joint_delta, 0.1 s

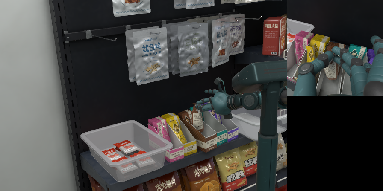R joints -27 -3 116 -34 -4 71, 419 411 1278, 44 86 -27, 90 -43 10, 0, tips 0 -13 144, 35 77 145, 12 2 148, -12 2 146, -35 78 145. Camera -968 250 1785, 91 27 -31, 26 -96 -7

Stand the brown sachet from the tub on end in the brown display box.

R489510522515466490500t500508497i500500500m500492496r500494498
